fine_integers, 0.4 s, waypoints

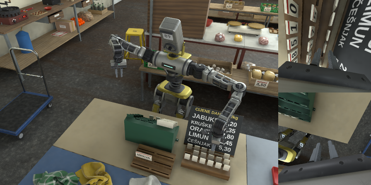R 371 -269 374, 1 0 -100, 69 -73 1, 24. L 376 504 94, 0 0 -100, -97 -24 0, 24. Base. Camera 1429 650 1235, -66 -46 -59, -57 82 0
37115,-26916,37397,29140,11593,85,2391,37592,50364,9426,-24754,19314,-42,2391,0,0,0

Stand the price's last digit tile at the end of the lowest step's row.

37111,-26919,37398,29139,11594,83,2391,37609,50159,5727,-24750,19311,-46,2391,-2,1,1
